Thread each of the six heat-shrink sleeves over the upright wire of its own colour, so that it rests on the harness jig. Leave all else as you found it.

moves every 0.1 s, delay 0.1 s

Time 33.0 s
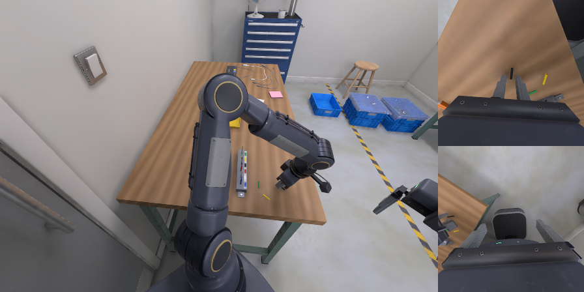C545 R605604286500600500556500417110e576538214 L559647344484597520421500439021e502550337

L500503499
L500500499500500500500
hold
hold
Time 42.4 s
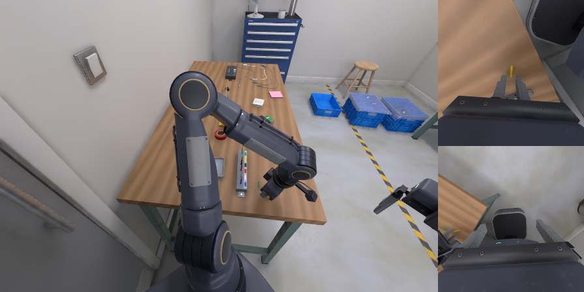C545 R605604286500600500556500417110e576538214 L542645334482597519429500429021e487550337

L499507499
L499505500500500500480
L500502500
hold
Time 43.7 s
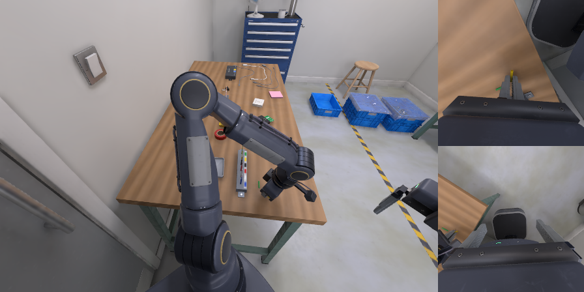C545 R605604286500600500556500417110e576538213 L542643334485598516430501428005e480546331

L494471509490492480500
L493477514490492479500
L492480521490492479500e508483438
L490480528489492476500
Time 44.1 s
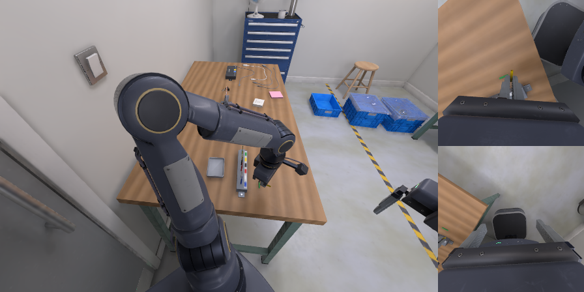C545 R605604286500600500556500417110e576538214 L539632340513599502441509420005e476534299

L486482534487491472500
L483486538487490471500
L482489540487490472500
L482493539487490472500
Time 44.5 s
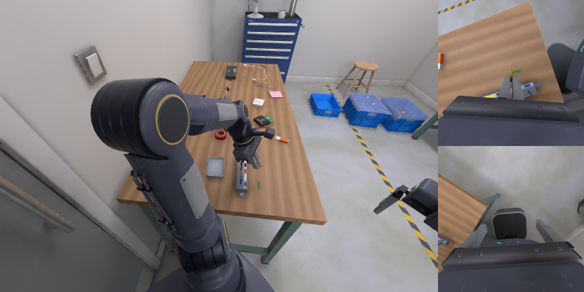C545 R605604286500600500556500417110e576538214 L533625355551585489458513410005e476535302

L482496537487490471500
L485500530487490472500
L489502525487490472500
L493503517489491475500
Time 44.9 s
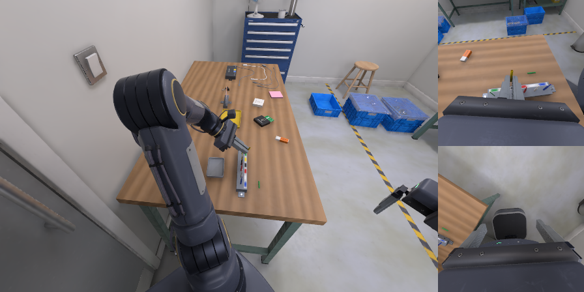C545 R605604286500600500556500417110e576538214 L526624370583554485477508403005e470543322

L496504508491492480500
L498504502493494485500
L499504499496497491500
L500503498
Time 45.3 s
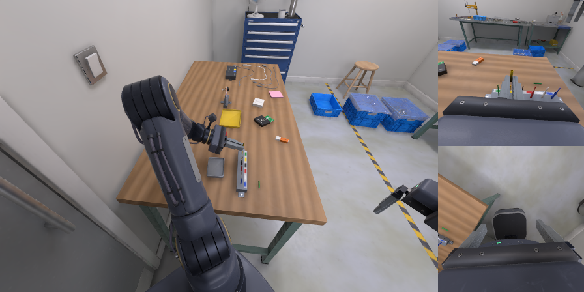C545 R605604286500600500556500417110e576538213 L524626374595528489488501401005e465550331

L501501498499500499500
hold
L500499499
hold
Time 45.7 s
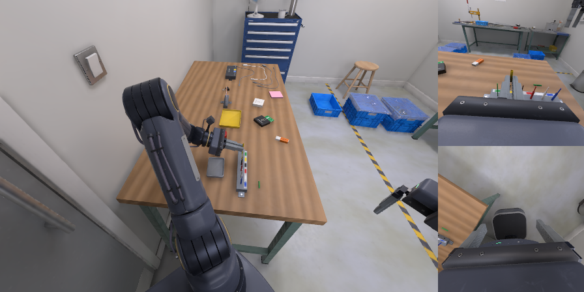C545 R605604286500600500556500417110e576538213 L524627374596526489489500401005e465550332

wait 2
L500500499
L500502499501500501500
L500503499501500502500e497501499
L500504498
L499504498
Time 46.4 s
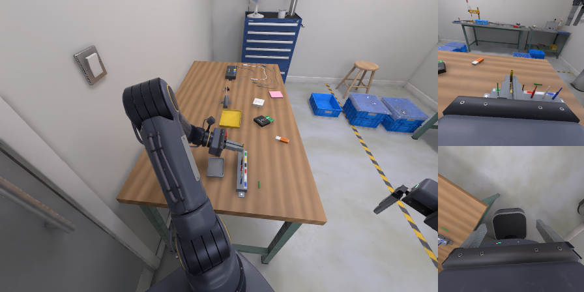C545 R605604286500600500556500417110e576538214 L525628374596527489489500401005e464551332

hold
L500501499
L500501499
L500501499
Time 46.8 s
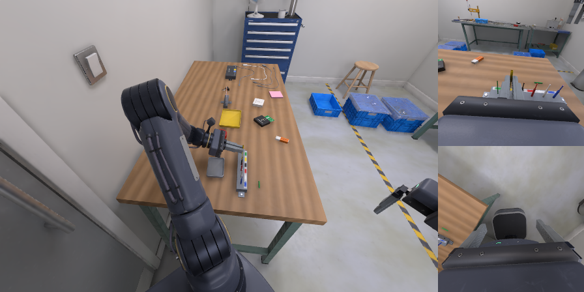C545 R605604286500600500556500417110e576538214 L525629374596527489489500401005e464551332

L500501499
L500502499
L500503498
L500504498
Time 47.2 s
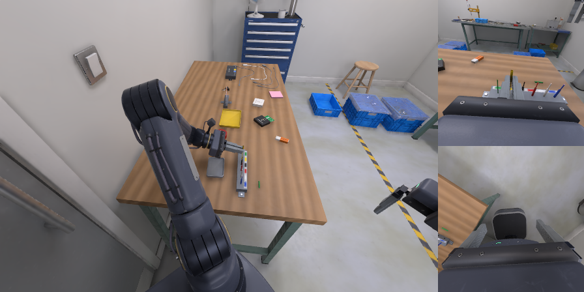C545 R605604286500600500556500417110e576538213 L525630374596528489489500401005e464552333

L499504499
L499504499
L500504499
L500504499
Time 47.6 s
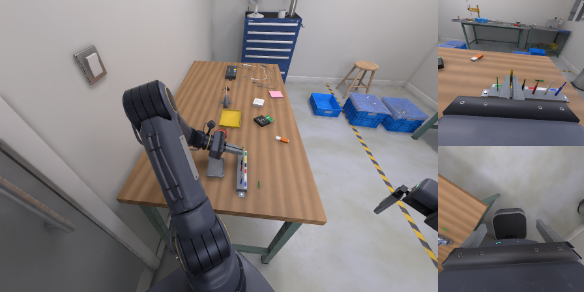C545 R605604286500600500556500417110e576538213 L524633374596527489489500401005e463553335

L500504499
L500504499
L500504499
L499504499
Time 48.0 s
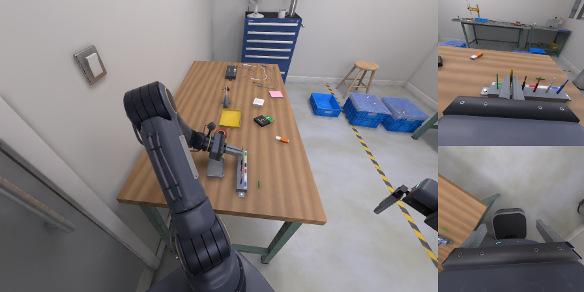C545 R605604286500600500556500417110e576538213 L525635374596527489489500401005e463555336

L499504499
L500504499
L500504499
L500503499500500500511
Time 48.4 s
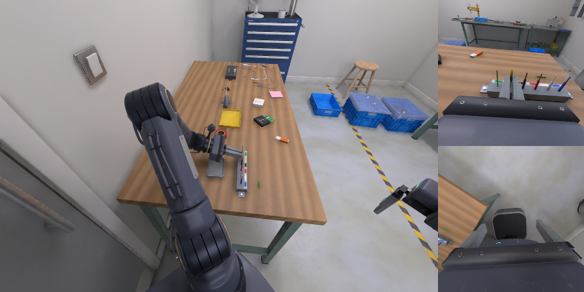C545 R605604286500600500556500417110e576538213 L525637374596527489489500401005e462556337

hold
L500500498
hold
L499499499
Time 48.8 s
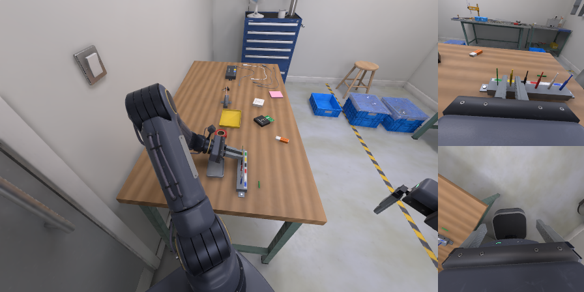C545 R605604286500600500556500417110e576538213 L525638374596527489488500401016e462556338

hold
hold
hold
L500486498503502502500
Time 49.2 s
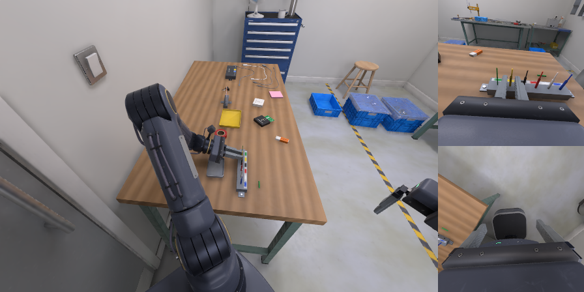C545 R605604286500600500556500417110e576538213 L524638374596527489489500401016e462556338

L501474498506506505500
L503472495513512510500
L504478491519517515500
L506482487522520517500
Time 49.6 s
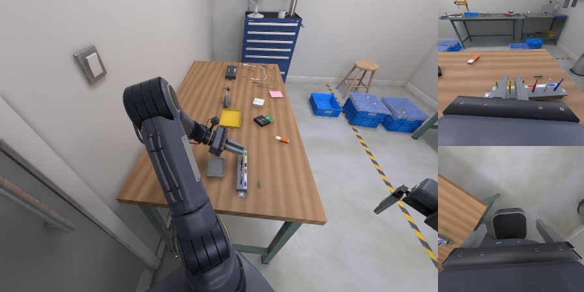C545 R605604286500600500556500417110e576538213 L525628372588543480472515405016e468547328

L508488484522521517505
L510493481522521517500
L511497479522520517500
L513501477522520518500
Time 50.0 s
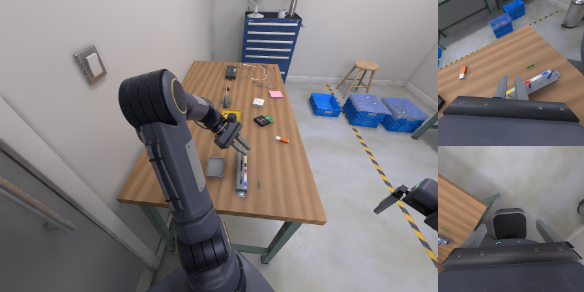C545 R605604286500600500556500417110e576538214 L530625365566571475439532427021e473539316

L513504476522520518500
L512507477522520517500
L512510478522520517500
L511513479522521517500
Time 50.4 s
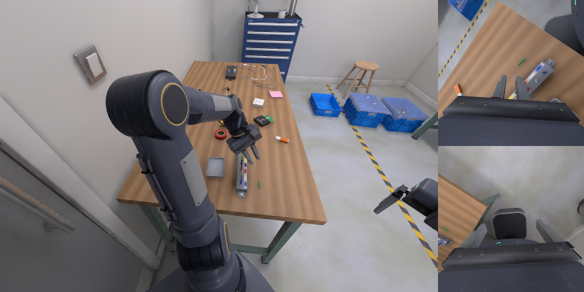C545 R605604286500600500556500417110e576538214 L535628355538591487413531461021e474536306

L510515480522521518500
L508517484522520518500
L505518489522520517500
L503517493519517514500
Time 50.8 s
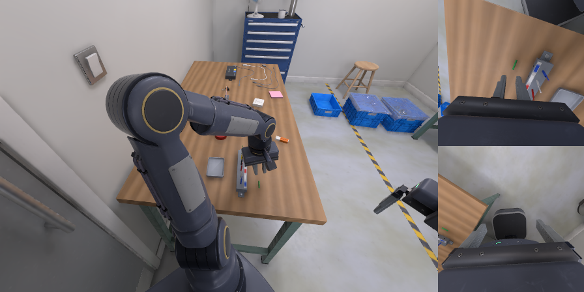C545 R605604286500600500556500417110e576538214 L539636349512599511401513498021e474536308

L502516497515514511500
L500514499510509507500
L499511500505504504500
L499506499502501501500
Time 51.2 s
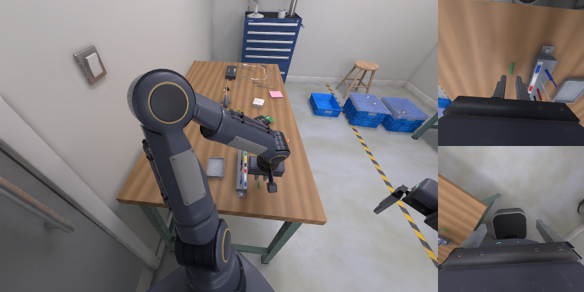C545 R605604286500600500556500417110e576538214 L540642348503597525401500513021e477539317

hold
hold
hold
hold
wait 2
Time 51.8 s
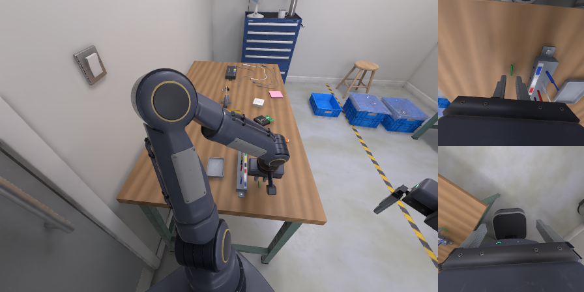C545 R605604286500600500556500417110e576538214 L540643348504597526401500513021e477539317

L500504500e500504510
L500509500
L500510500
L500508499
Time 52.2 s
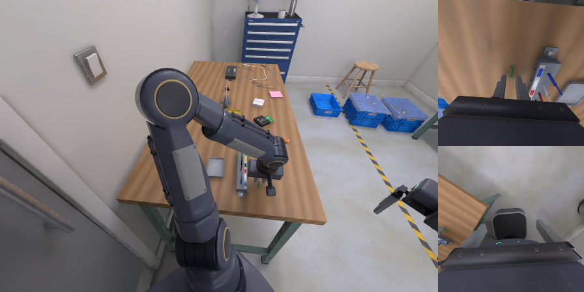C545 R605604286500600500556500417110e576538214 L540646348504597526401500513021e477541321

L499507499
L499505499500500500480
L500503499
hold
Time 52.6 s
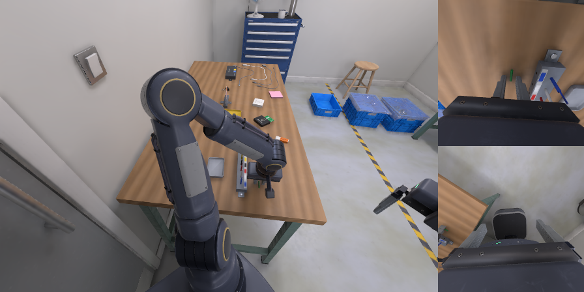C545 R605604286500600500556500417110e576538214 L540648348503597525401500513019e478542323

hold
hold
hold
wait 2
L499491499500499500500
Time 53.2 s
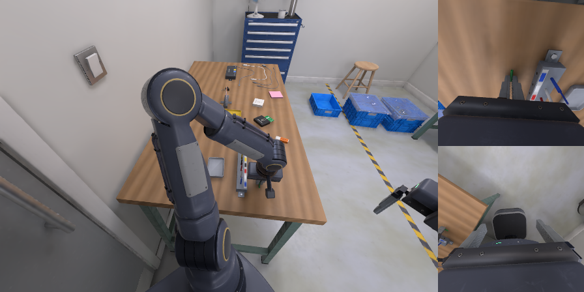C545 R605604286500600500556500417110e576538214 L540648348503597525401500513005e478542324

L499480500498497499500
L498472501491492493500
L496469504484486488500
L496471509481482485500
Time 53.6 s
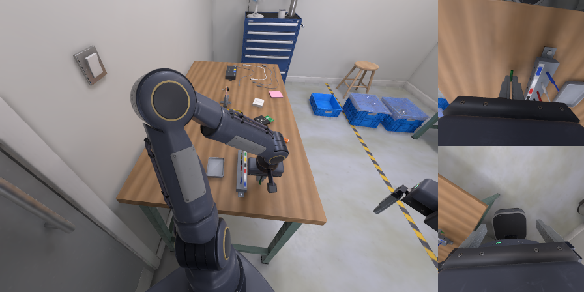C545 R605604286500600500556500417110e576538214 L539639349508598517400507504005e475537311

L495476513480482484500
L493479518480482483500
L492482520480482483500
L491485522480482483500
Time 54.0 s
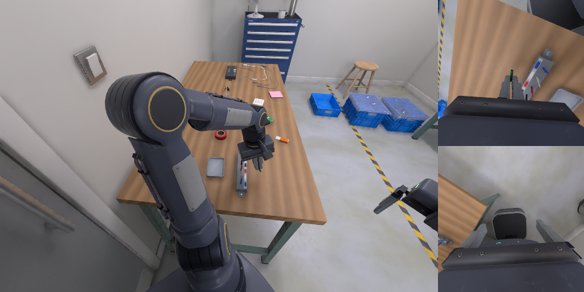C545 R605604286500600500556500417110e576538214 L536629356530595493408527472005e475536308

L489488524480482484500
L488491525480481484500
L489493525480482484500
L489495524480482484500
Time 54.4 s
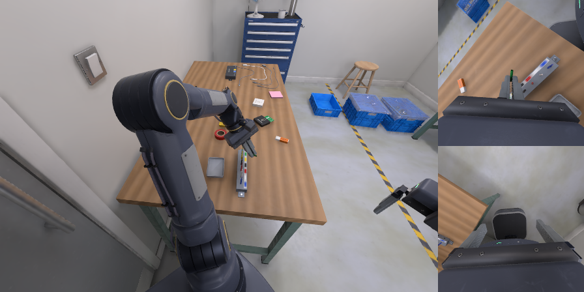C545 R605604286500600500556500417110e576538214 L532625366556580478428534439005e473540318

L489496523480482484500
L490498521480482484500
L492500519480482484500
L494501515480482484500e484518520
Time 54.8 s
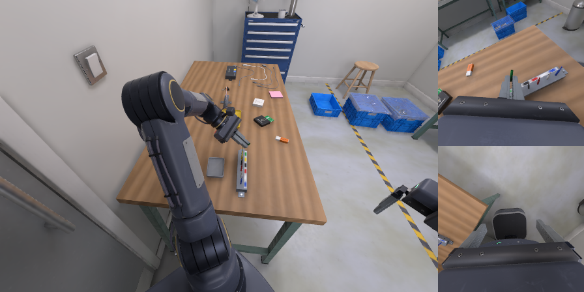C545 R605604286500600500556500417110e576538213 L527624377579557475455525414005e468547329

L494502512480482484500
L496503507483484486500
L498504503486487489500
L500504500492492493500
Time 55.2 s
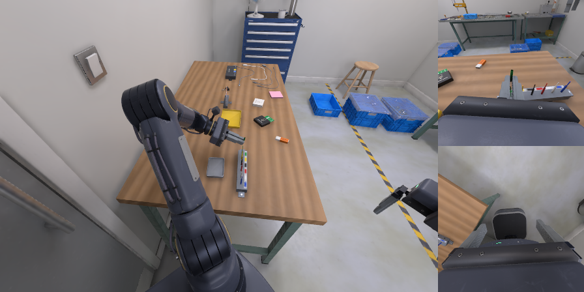C545 R605604286500600500556500417110e576538213 L526625381594531485482506402005e463553334

L500504499495495496500
hold
hold
hold
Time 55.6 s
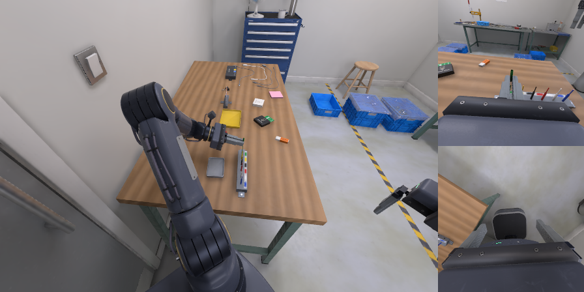C545 R605604286500600500556500417110e576538213 L526627382596526489489500401005e462554335

hold
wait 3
L500501499
L499503499500500501500
L499504498500500502500
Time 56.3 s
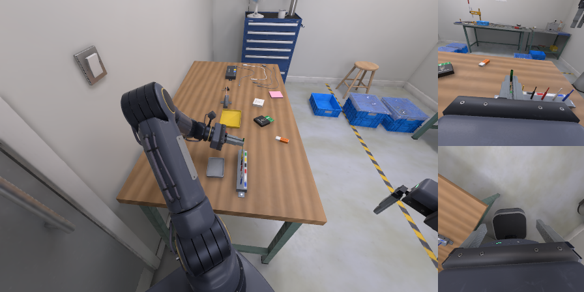C545 R605604286500600500556500417110e576538213 L525627382596526489488500401005e461555335

L500504498
L500504499
L500503499
hold
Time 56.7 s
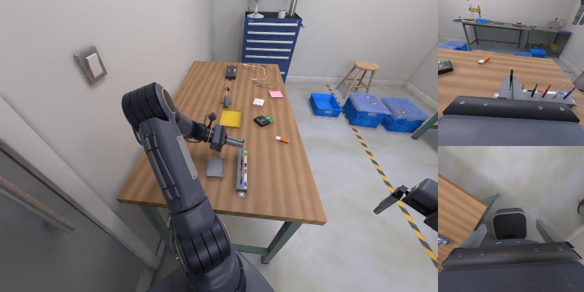C545 R605604286500600500556500417110e576538213 L525629382596527489488500401005e461555336

L500501498
hold
L499501499
L500502499
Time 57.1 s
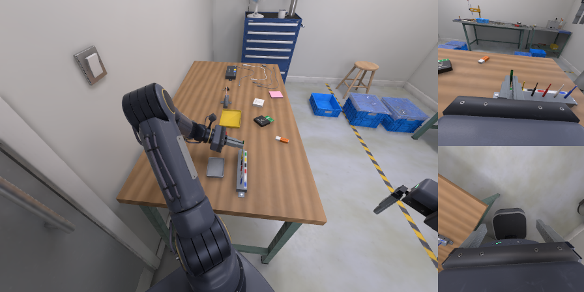C545 R605604286500600500556500417110e576538213 L525630382596527489488500401005e461556336

L500503499
L500503499
L499504499
L499504499
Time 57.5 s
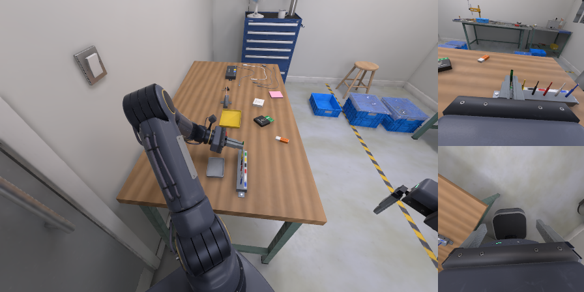C545 R605604286500600500556500417110e576538213 L525632382596527489488500401005e461557337

L500504499
L500504499
L500504499
L500504499
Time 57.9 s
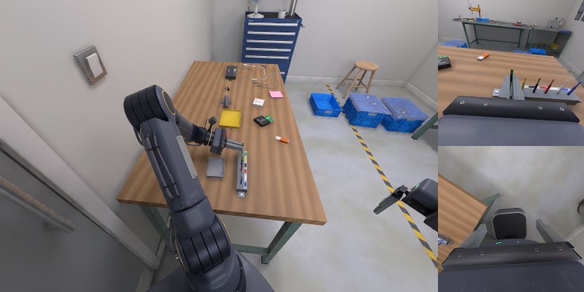C545 R605604286500600500556500417110e576538213 L525634382596527489488500401005e460558339

L500504499
L499504498
L499503498
L500504499
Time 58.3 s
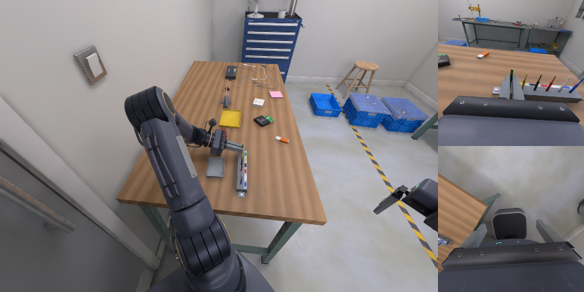C545 R605604286500600500556500417110e576538213 L525636382596527489488500401005e460559340

L500504499
L500503499501500500511
hold
hold
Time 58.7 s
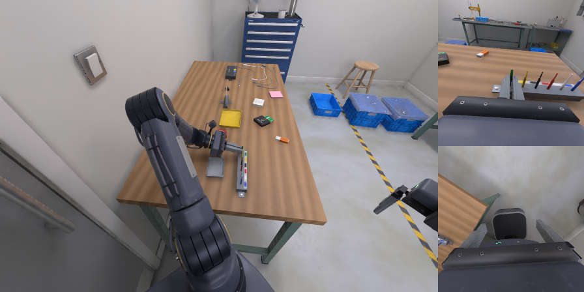C545 R605604286500600500556500417110e576538213 L525638382596527489488500401010e460560340

hold
hold
hold
L500497499
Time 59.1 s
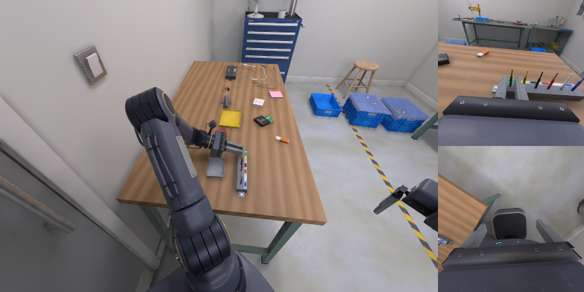C545 R605604286500600500556500417110e576538213 L525638382596528489488500401016e460560340

L500485499
L499470498
L496454495500500503500
L492444492500500505540
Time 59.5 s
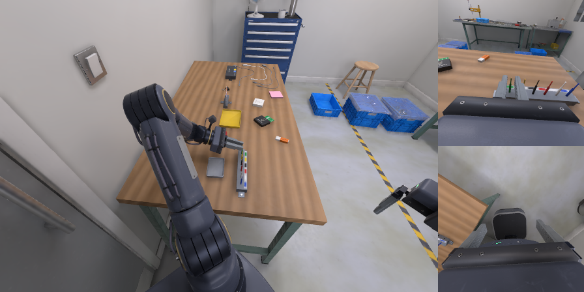C545 R605604286500600500556500417110e576538213 L525627381595529489489500401016e463553333

L483445485501500507540
L474452478501500508540
L469468474501500509540
L470485474501501510540
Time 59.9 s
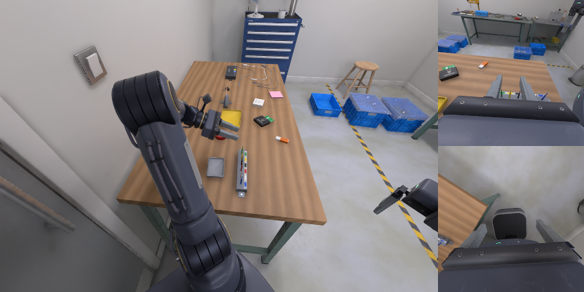C545 R605604286500600500556500417110e576538214 L515607373591541490489500401053e471539315

L478499481501501509540
L487508489501501506540
L494508495500500504529
L498503497
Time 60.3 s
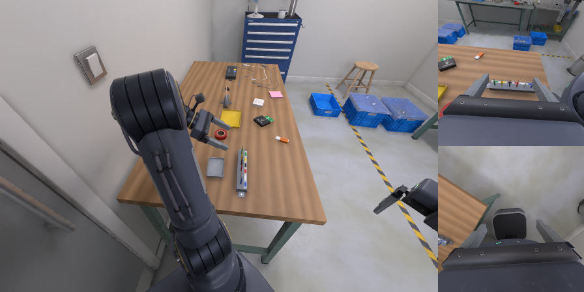C545 R605604286500600500556500417110e576538214 L509608368586550490489500401110e474537310

hold
hold
hold
hold
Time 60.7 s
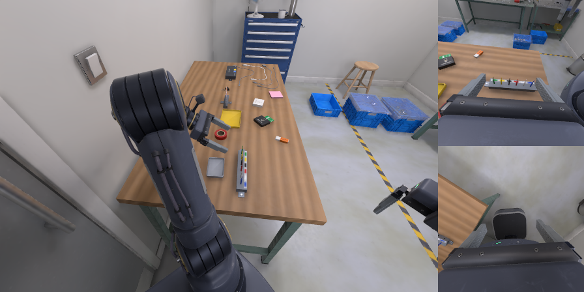C545 R605604286500600500556500417110e576538214 L509609368586550490489500401110e474537310

hold
hold
hold
hold
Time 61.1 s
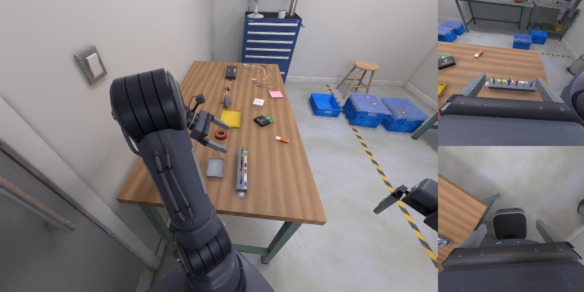C545 R605604286500600500556500417110e576538214 L509609368586550490489500401110e474537310

done
